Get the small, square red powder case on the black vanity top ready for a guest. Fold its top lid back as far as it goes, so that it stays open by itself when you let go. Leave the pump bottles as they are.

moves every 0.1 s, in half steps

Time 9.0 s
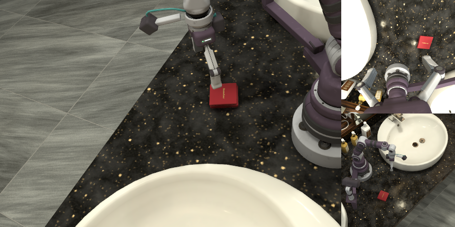C549 R495628383500600500474500597092e542584382

hold
R500510509501502498500
R502526525501506494500
R503550547501510487500
R505572568502516481500
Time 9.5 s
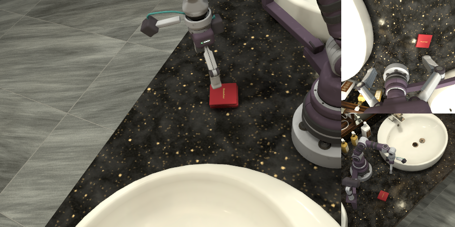C549 R495633387504600500477501597092e541585383

R504586580502520477500
R506594586502522475500
R506598586502520475500
R508600586502520475500
R506602586504520476500
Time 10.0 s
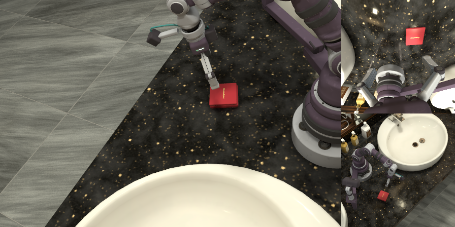C549 R496652404521598499492503600092e530591388

R506606581504522476500
R506610575504522476500
R505614568502522475500
R503606552503518477500
R503588534504516482500
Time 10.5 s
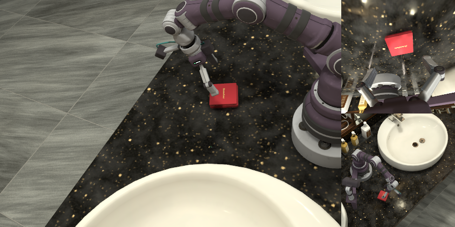C549 R497674418537593496507501600092e518608397

R501562518
hold
R498514504501502498500
hold
hold
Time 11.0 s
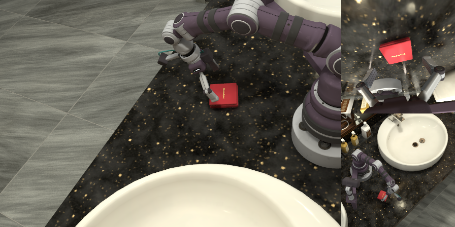C549 R497680419541591496510500599092e515616400

hold
hold
R500518500500500500495
R500534500500500500490
R500542500
R500538500
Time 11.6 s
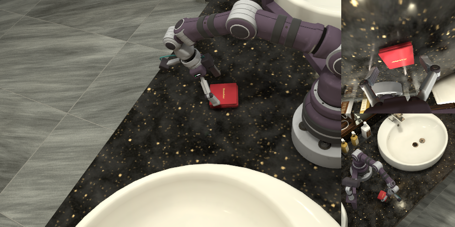C549 R497684419541591496510500599082e514618400

R499528502
hold
R499508502
hold
hold
R500500500500500500484
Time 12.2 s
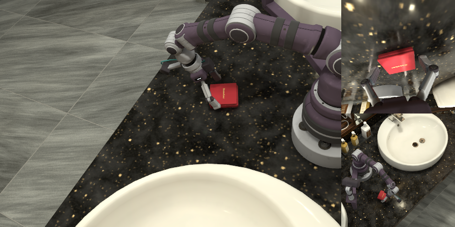C549 R497687419541591496510500599082e514621400

hold
hold
hold
hold
hold
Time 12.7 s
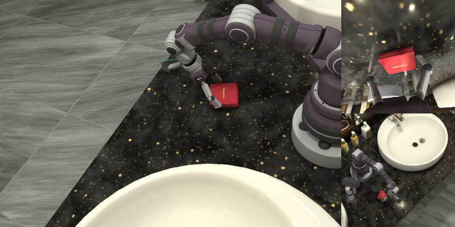C549 R497687419541591496510500599070e514621400

R500500500499500502500
R500496500500500509500
R503490499502500521495
R504484500503500532500
R507478499504500541500
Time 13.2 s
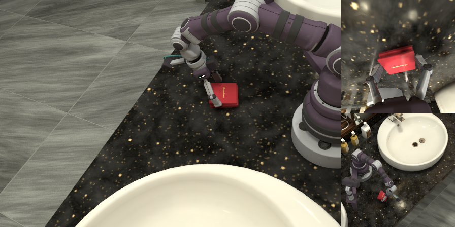C549 R497686419530595497510500599069e515615400

R510478498504500545500
R510476498506500546500
R512480497506500546500
R512480497504500545500
R514482497503500547500
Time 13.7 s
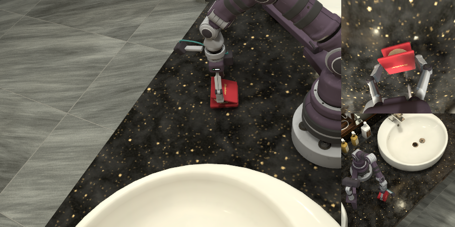C549 R499682419498600500510500600069e524600399

R516484498503500547500
R516486498505500548500
R516486498505500548500
R517488496505500548500
R519488497503500547500
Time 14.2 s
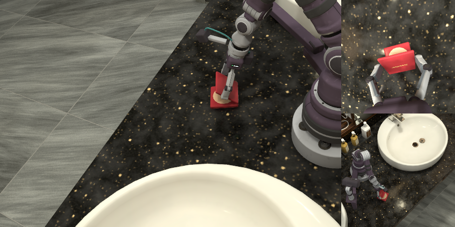C549 R502679419465593503509500600069e533593400

R519492497503500547500
R518494499504502545500e519514541
R518496499506502542500e510524546
R515498500504502535500e506530546
R511498500503502523500e504526537
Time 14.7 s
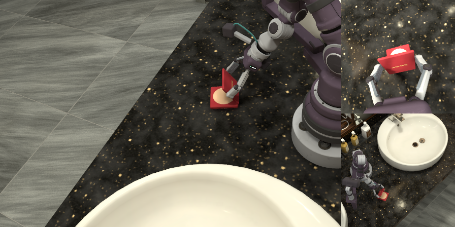C549 R506678418439579506510500600069e537595408

hold
R502502501
hold
hold
R500502500500500500510
hold
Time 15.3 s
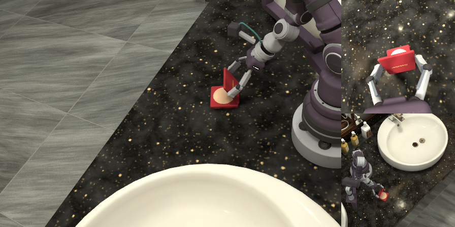C549 R506678418436577507510500599070e537597410

hold
hold
hold
hold
R496496500
R479478502500498491500
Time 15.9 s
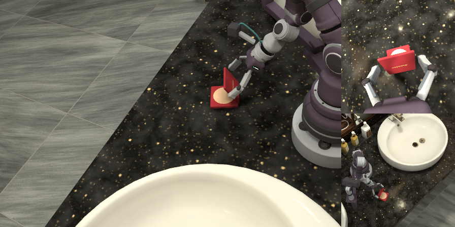C549 R506678418436577506510500599079e537597410

R460460502497496481500
R448460503498496471500
R450470504496498463460
R463480504498500460460
R481486503499502458460
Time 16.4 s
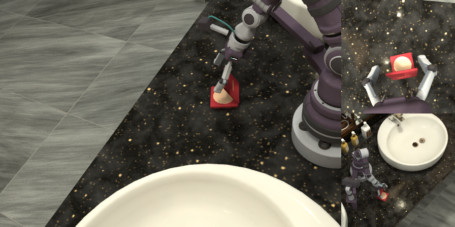C549 R498672419454589503508500600078e536591398

R496498500499502458500
R504512500496502459463
R511520500497502462500
R518518499497500466500
R521508498499500478500
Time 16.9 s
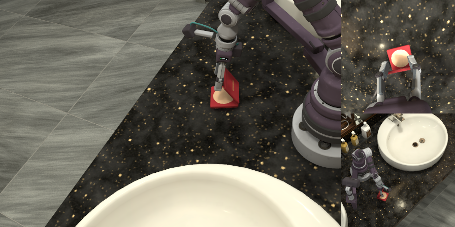C549 R499674419480598502509500600038e532592396

R522496499499500488500
R523490497
R523486497
R528488497
R531490498
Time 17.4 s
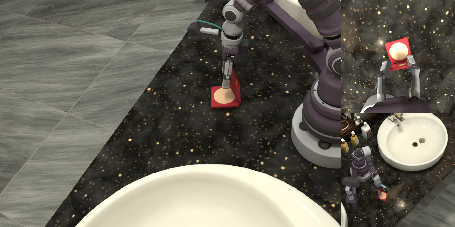C549 R504672418483598502509500600038e534590395

R537498496
R541504496
R541510496
R538514497
R529514498
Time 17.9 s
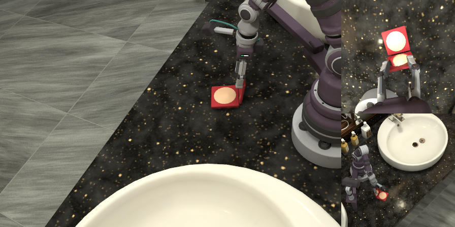C549 R512673418482598502509500600038e537588394

R523512497
R514508497
hold
hold
R500502500
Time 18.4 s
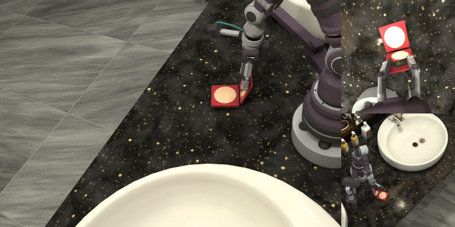C549 R514674417483598502509500600038e537588395

hold
hold
R493496501
R488490501
R479474502
R475458502500500500540
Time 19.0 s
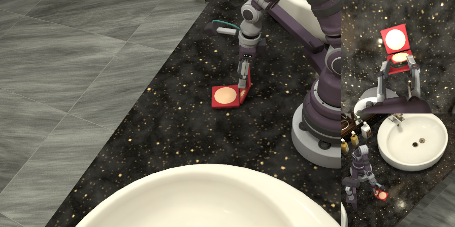C549 R512672418483599501509500600038e537588394

R473434501500500500540
R475412502500500500540
R479398502500500500540
R486396503500500500540
R491412500500500500540
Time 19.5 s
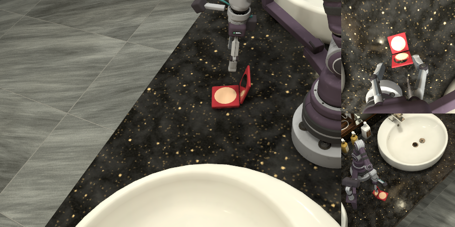C549 R508654418483599502509500600065e545584389

R496434500
R497460501
hold
hold
hold
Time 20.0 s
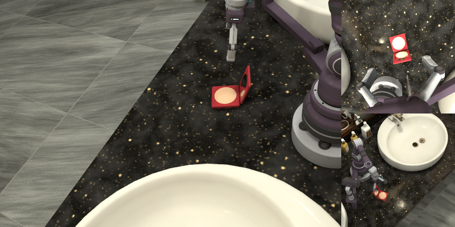C549 R507648418483599502509500600092e548583388

R500500500
hold
hold
hold
hold
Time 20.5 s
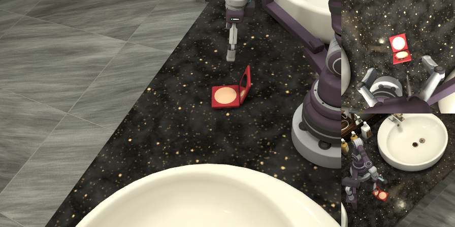C549 R507648418483599502509500600092e548583388

hold
hold
hold
hold
hold
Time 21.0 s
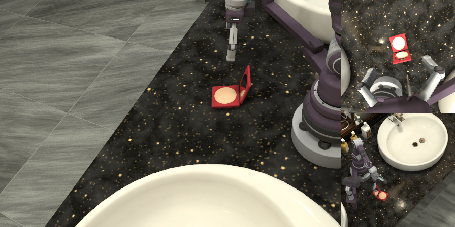C549 R507648418483599502509500600092e548583388

done
